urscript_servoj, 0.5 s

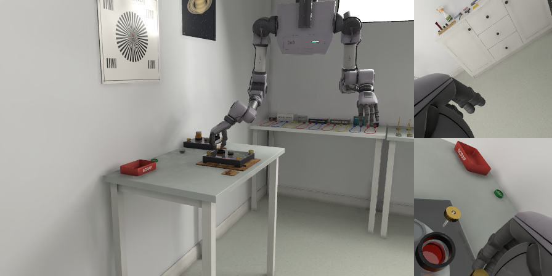R joints -15 4 87 -34 -59 79, 338 -388 58, 0 -1 -100, 46 -89 0, 14, tips 16 32 124, 22 60 126, 5 62 125, -12 43 56, -28 40 51. L joints -30 3 133 1 -66 3, 310 281 215, 0 0 -100, -100 0 0, 96, tips 15 12 123, 26 -105 124, 5 -107 125, -16 -106 122, -40 -102 103. Torso joints 677. Base. Camera 1988 87 434, -93 -30 -19, -31 95 0
servoj([-0.2619, 0.0766, 1.5157, -0.5982, -1.0315, 1.3736]) # right
rq_move(217) # right
set_thumb([0.016, 0.032, 0.124]) # right
set_index([0.022, 0.060, 0.126]) # right
set_middle([0.005, 0.062, 0.125]) # right
set_ring([-0.012, 0.043, 0.056]) # right
set_little([-0.028, 0.040, 0.051]) # right
servoj([-0.5203, 0.0600, 2.3239, 0.0250, -1.1562, 0.0447]) # left
rq_move(0) # left
set_thumb([0.015, 0.012, 0.123]) # left
set_index([0.026, -0.105, 0.124]) # left
set_middle([0.005, -0.107, 0.125]) # left
set_ring([-0.016, -0.106, 0.122]) # left
set_little([-0.040, -0.102, 0.103]) # left
set_torso([0.677])
set_base([0.000, 0.000, 0.0000])

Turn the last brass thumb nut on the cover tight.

servoj([0.0796, 0.0443, 1.2035, -0.4604, -1.7160, 2.2787]) # right
rq_move(255) # right
set_thumb([0.018, 0.061, 0.113]) # right
set_index([0.021, 0.045, 0.120]) # right
set_middle([0.005, 0.048, 0.119]) # right
servoj([-0.5234, 0.0612, 2.3248, 0.0266, -1.1556, 0.0457]) # left
set_base([0.000, 0.000, -0.0001])
